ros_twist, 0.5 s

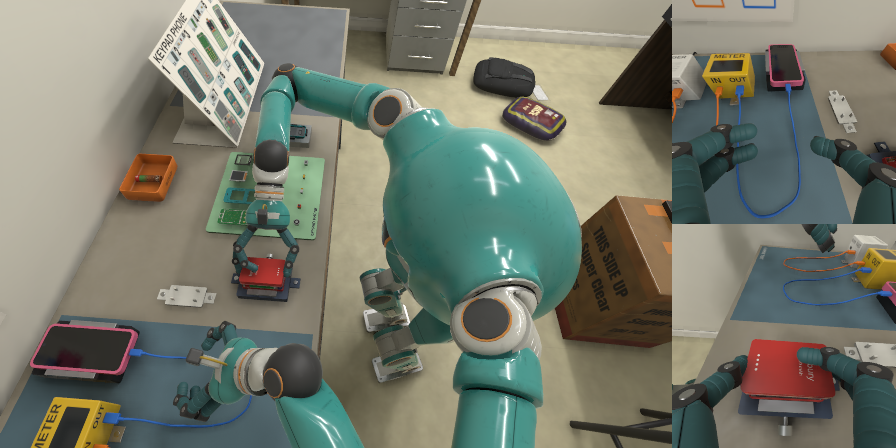R 424 -16 61, 22 76 -61, 97 -20 9, 66, tips 0 -46 145, 12 21 135, -12 54 146. L 547 166 113, 69 -31 -65, -40 -91 0, 52, tips 0 35 132, 12 -34 133, -12 -34 133. Base. Camera 362 322 725, -14 -53 -84, -98 21 3

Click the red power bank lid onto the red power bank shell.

right_twist: {linear: {x: 0.004, y: -0.003, z: -0.030}, angular: {x: 0.00, y: 0.00, z: 0.00}}
right_gripper: {position: 0.051}
right_thumb: {thumb_x: 0.000, thumb_y: 0.000, thumb_z: 0.000}
right_index: {index_x: 0.000, index_y: 0.000, index_z: 0.000}
right_middle: {middle_x: 0.000, middle_y: 0.000, middle_z: 0.000}
left_twist: {linear: {x: 0.000, y: 0.000, z: 0.000}, angular: {x: 0.00, y: 0.00, z: 0.00}}
left_gripper: {position: 0.052}
left_thumb: {thumb_x: 0.000, thumb_y: 0.000, thumb_z: 0.000}
left_index: {index_x: 0.000, index_y: 0.000, index_z: 0.000}
left_middle: {middle_x: 0.000, middle_y: 0.000, middle_z: 0.000}
cmd_vel: {linear: {x: 0.000, y: 0.000}, angular: {z: 0.000}}
